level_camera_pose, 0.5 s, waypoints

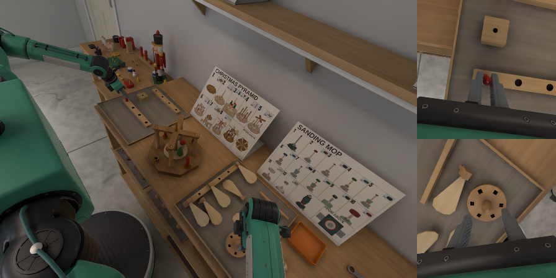R 212 688 178, 2 100 -4, -6 -4 -100, 50. L -363 705 893, 32 91 27, 66 -1 -75, 13. Base. Camera 773, 11 74 66, 99 -14 0
R553672294502600496494496400050 L409676473532591527566499425013 B500500500

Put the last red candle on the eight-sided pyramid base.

R553672295502600496494496400050 L413665469531591527566499425001
